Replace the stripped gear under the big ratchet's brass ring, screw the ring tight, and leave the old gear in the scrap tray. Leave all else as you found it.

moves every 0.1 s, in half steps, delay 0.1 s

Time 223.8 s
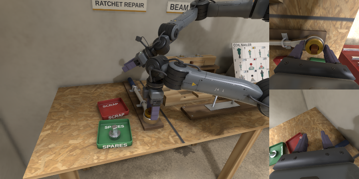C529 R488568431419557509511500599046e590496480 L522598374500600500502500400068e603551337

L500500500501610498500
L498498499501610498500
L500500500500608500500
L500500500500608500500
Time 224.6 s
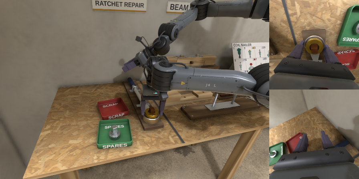C529 R488568430419557509511500599046e590495480 L522598374500600500400500508068e593540336

L501500498500608500500
L500500500500608500500
L500500500501608498500
L500500500501608498500
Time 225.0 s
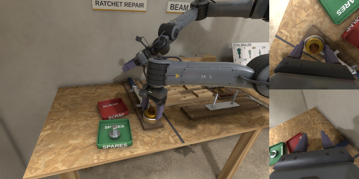C529 R488568430419557509511501599046e590495480 L522598374500600500439500579068e587533333

L500498500500604500460
L500500500500578500460
L500500500500546500460
L500500500500520500460
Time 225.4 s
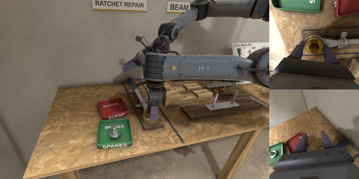C529 R488568431419557509511500599046e590495480 L522598374500600500501500600059e584527332

L500500500500506500490
L500500500500500500490
L500500500500500500490
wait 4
L500500500500466500500e506514500
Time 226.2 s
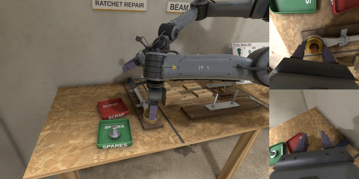C529 R488568430419557509511501599046e590495480 L522598374500600500506500600057e584527332

L500500500500430500500
L500500500500410500500
L500500500500402500500
L500500500500398500500e521534508
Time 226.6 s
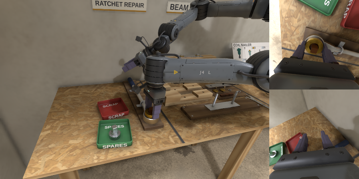C529 R488568431419557509511500599046e590496480 L522598374500600500455500589057e585530333

L500500500500396500500
L500500500500394500500e532544513
L501500498500394500500
L502500499500396500500e528532512
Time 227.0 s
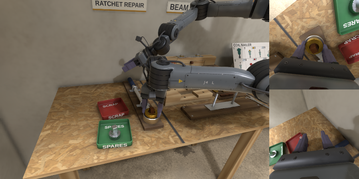C529 R488568431419557509511501599046e590495480 L521598374500600500405500530057e590537335

L502500499500396500500
L502500499500396500500
L502500499498396499500
L502500499498396499500
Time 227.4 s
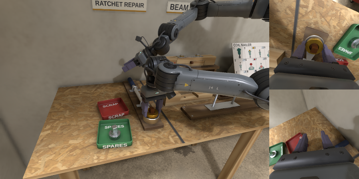C529 R488568431419557509511500599046e590495480 L521598374500600500412500453057e596544337

L504500499500394500500
L504500499500396500500
L504500499498396499500
L504500499498396499500
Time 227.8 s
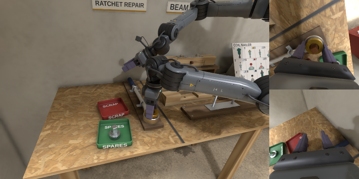C529 R488568431419557509511500599046e590495480 L521598374500600500472500404057e601549337

L504500499500396500500
L504500501500396500500
L504500501501396498500
L504500501501396498500
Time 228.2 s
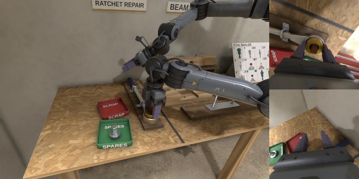C529 R488568431419557509511501599046e590495480 L521598374500600500550500413057e604552337

L504500501498396499500
L504500501498396499500
L504500501501396498500
L504500501501396498500
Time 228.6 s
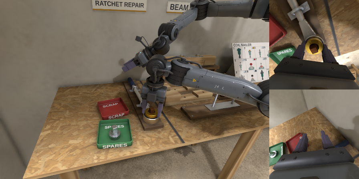C529 R488568431419557509511501599046e590495480 L521598374500600500597500475057e604552337

L504500501498396499500
L502498501499396498500
L502498501501396498500
L501498502500396500500
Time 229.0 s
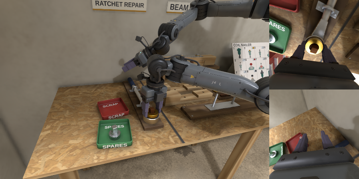C529 R488568431419557509511500599046e590495480 L521598374500600500585500552057e602550338

L501496502500394500500e491486510
L502496501500396500500
L502496501500402500500
L500496500498426499500
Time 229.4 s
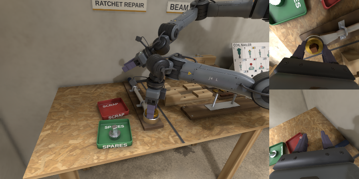C529 R488568431419557509511500599046e590495480 L522598374500600501523499597056e600547341

L500496500498456499500
L500492500498482499500
L498482499500500500500
L498470499500514500500
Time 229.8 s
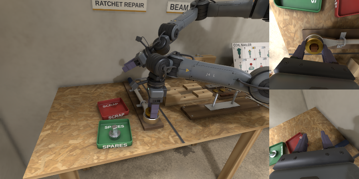C529 R488568431419557509511500599046e590495480 L522596374500600500494500600056e599544343

L498464499500522500500
L500468500500522500500
L500476500500518500500
L500486500500510500500
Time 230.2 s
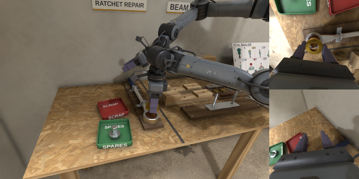C529 R488568430419557509511501599046e590495480 L522590374500600500508500600056e597544340

hold
hold
hold
L498490485498500508500
R501500498 L496480468497500518500
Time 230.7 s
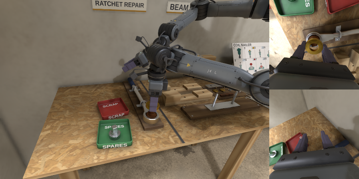C529 R488568431419557509511500599046e590495480 L522589374500600500511500599056e597544339

R509504488500498500500 L497478448495500526500
R519508474500494500500 L500480438494500529500
R533516455500490500500 L501486434493500533500
R545522440501488502500 L499488434493500535500
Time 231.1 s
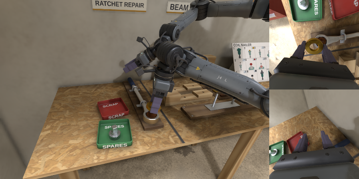C529 R490569428418557507509501600046e590496480 L521584364482598497511505599056e599551324

R557524428501486502500e494506490 L499488434495500534500
R558526424499486502500e490502485 L499488434495500534500
R556524424499484502500e491506481 L499488435493500535500
R557526426499484502500 L499488435493500535500
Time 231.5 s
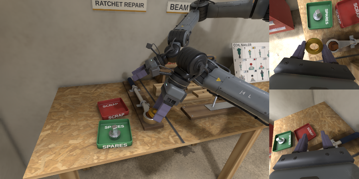C529 R502574413417556499499500600046e589497478 L521581349457590493508512599056e605558307

R559526425499484502500 L499488435495500534500
R559526425499486502500 L501486436495500536500e592552496
R558524424499486502500 L501486434493500535500e608554506
R558524424499484502500 L501486434493500535500e609546509
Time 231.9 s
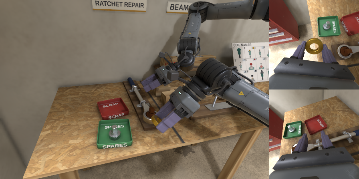C529 R515579396417555489487500599046e586500473 L521579335435575489505518598056e620567301

R555524428499484502500 L500488446494500529500e592532506
R551522433500486500500 L501490465496500522500e565518511
R538516450500490500500 L499494481499500512500e536508512
R523510469501494502500
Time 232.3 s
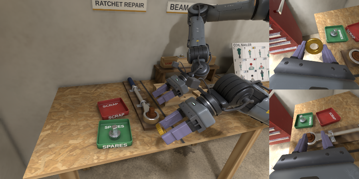C529 R527585380418554479476501597046e583502465 L522576323420559486500523597056e640574303

R510506486
R501500496500498500500
hold
hold
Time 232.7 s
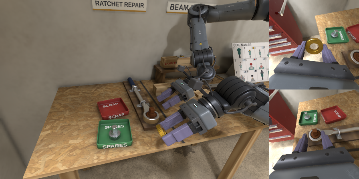C529 R530586376419553477473500596046e582503461 L522576323419557486500523597056e642575304

R494504498
R488508497
R479514494
R469520492
